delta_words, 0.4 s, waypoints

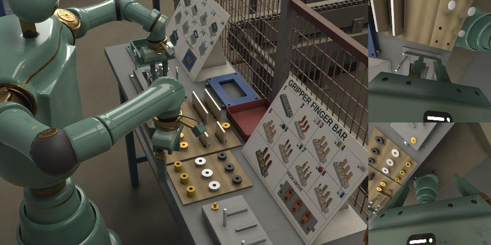R -56 822 907, -1 100 -1, -26 -1 -97, 110. L -109 910 1457, 1 100 -1, -94 1 -33, 30. Base. Camera 1041, -1 61 79, 100 2 0

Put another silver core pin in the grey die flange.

R right 0 tipaway 0 L left 32 down 7 near 82 tipaway 0 B500500500
